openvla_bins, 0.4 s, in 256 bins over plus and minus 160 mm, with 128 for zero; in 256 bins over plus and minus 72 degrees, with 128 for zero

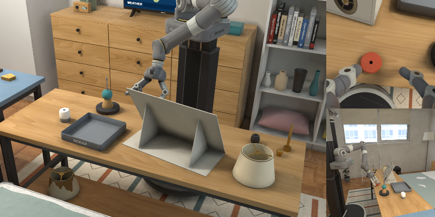R -65 -44 1922, -20 98 1, -95 -19 24, 75, tips 0 -50 176, 30 122 159, 0 48 178, -30 125 156. Base. Camera 940, 3 -88 -47

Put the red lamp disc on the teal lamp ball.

139 143 115 128 123 125 127 128 128 128 128 128 128 128 128 128 128 128 128 128 128 128
